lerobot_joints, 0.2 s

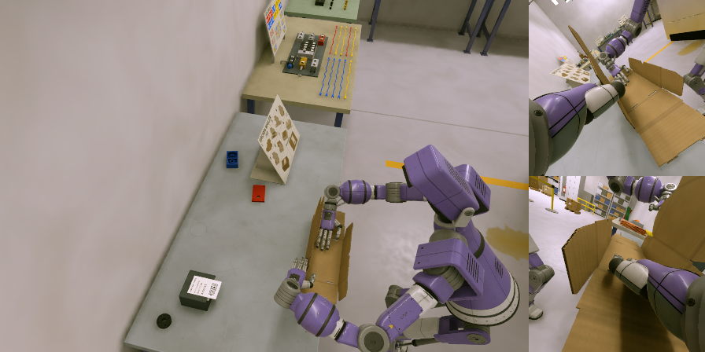R joints 69 26 -43 68 93 -82 -71, 481 -73 744, -21 19 -96, -6 98 20, 46, tips 55 91 68, 26 146 94, 5 159 95, -18 151 89. L joints 72 57 -31 79 108 -87 -73, 502 307 892, 1 -15 -99, -13 98 -15, 47, tips 63 -91 69, 20 -151 87, 4 -155 100, -18 -145 97. Torso joints 387. Base. Camera 327 1020 2202, 30 -64 -71, -90 -44 2
{"right_j1.pos": 68.9, "right_j2.pos": 25.7, "right_j3.pos": -42.9, "right_j4.pos": 68.4, "right_j5.pos": 92.6, "right_j6.pos": -82.0, "right_j7.pos": -71.1, "right_grip.pos": 48, "right_thumb_x.pos": 55.0, "right_thumb_y.pos": 91.5, "right_thumb_z.pos": 68.2, "right_index_x.pos": 25.6, "right_index_y.pos": 146.2, "right_index_z.pos": 93.8, "right_middle_x.pos": 4.7, "right_middle_y.pos": 159.0, "right_middle_z.pos": 95.0, "right_ring_x.pos": -18.1, "right_ring_y.pos": 151.4, "right_ring_z.pos": 88.9, "left_j1.pos": 72.0, "left_j2.pos": 57.4, "left_j3.pos": -31.3, "left_j4.pos": 78.8, "left_j5.pos": 107.7, "left_j6.pos": -87.4, "left_j7.pos": -72.9, "left_grip.pos": 49, "left_thumb_x.pos": 62.7, "left_thumb_y.pos": -91.0, "left_thumb_z.pos": 68.5, "left_index_x.pos": 19.5, "left_index_y.pos": -150.6, "left_index_z.pos": 86.8, "left_middle_x.pos": 3.9, "left_middle_y.pos": -155.0, "left_middle_z.pos": 100.4, "left_ring_x.pos": -17.7, "left_ring_y.pos": -144.9, "left_ring_z.pos": 97.1, "t1.pos": 387.0, "forward.pos": 0.0, "left.pos": 0.0, "turn_left.pos": 0.0}

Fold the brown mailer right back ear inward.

{"right_j1.pos": 69.6, "right_j2.pos": 25.5, "right_j3.pos": -44.7, "right_j4.pos": 67.9, "right_j5.pos": 89.9, "right_j6.pos": -82.3, "right_j7.pos": -68.6, "right_grip.pos": 32, "right_thumb_x.pos": 56.0, "right_thumb_y.pos": 91.5, "right_thumb_z.pos": 68.2, "right_index_x.pos": 26.6, "right_index_y.pos": 146.6, "right_index_z.pos": 94.2, "right_middle_x.pos": 3.2, "right_middle_y.pos": 149.0, "right_middle_z.pos": 107.3, "right_ring_x.pos": -21.1, "right_ring_y.pos": 144.4, "right_ring_z.pos": 98.9, "left_j1.pos": 75.7, "left_j2.pos": 54.8, "left_j3.pos": -32.2, "left_j4.pos": 70.7, "left_j5.pos": 104.3, "left_j6.pos": -87.8, "left_j7.pos": -74.5, "left_grip.pos": 48, "left_thumb_x.pos": 60.3, "left_thumb_y.pos": -91.2, "left_thumb_z.pos": 68.8, "left_index_x.pos": 31.5, "left_index_y.pos": -150.6, "left_index_z.pos": 86.8, "left_middle_x.pos": 4.1, "left_middle_y.pos": -156.1, "left_middle_z.pos": 98.0, "left_ring_x.pos": -17.7, "left_ring_y.pos": -144.2, "left_ring_z.pos": 97.6, "t1.pos": 386.7, "forward.pos": -0.1, "left.pos": 0.0, "turn_left.pos": 0.0}
